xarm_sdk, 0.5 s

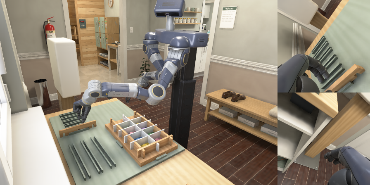R 211 -240 786, 0 0 -100, 100 0 0, 96, tips 15 -12 123, 21 106 124, 4 106 125, -13 107 122, -28 104 102. L 659 230 944, 28 7 -96, -25 97 0, 24, tips 15 -27 125, 24 -65 125, 6 -66 125, -10 -40 66, -21 -39 59. Base. Camera 656 1145 1448, -31 -87 -37, -94 33 1
right.set_servo_cartesian([211.1, -239.8, 785.9, -179.8, 0.0, 89.8])
right.set_gripper_position(850)
right.move_thumb(15.0, -12.1, 123.1)
right.move_index(21.1, 105.7, 124.2)
right.move_middle(3.9, 106.3, 125.3)
right.move_ring(-12.5, 106.7, 121.6)
right.move_little(-28.1, 104.4, 102.2)
left.set_servo_cartesian([659.5, 229.8, 944.1, -179.8, 17.0, -165.4])
left.set_gripper_position(209)
left.move_thumb(14.7, -27.2, 124.8)
left.move_index(24.1, -65.4, 125.1)
left.move_middle(6.0, -66.2, 125.3)
left.move_ring(-10.1, -40.5, 65.8)
left.move_little(-21.5, -38.5, 59.1)
base.move(0.0, 0.0, 0.0)

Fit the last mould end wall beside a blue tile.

right.set_servo_cartesian([211.3, -239.9, 785.9, -179.8, 0.0, 89.8])
right.move_thumb(14.9, -12.0, 123.1)
left.set_servo_cartesian([660.5, 230.3, 912.9, -179.8, 17.1, -165.4])
left.set_gripper_position(107)
left.move_thumb(14.8, -34.2, 124.7)
left.move_index(24.1, -61.4, 125.1)
left.move_middle(6.0, -61.2, 125.3)
left.move_little(-20.9, -38.8, 58.5)
base.move(-0.1, 0.0, 0.0)
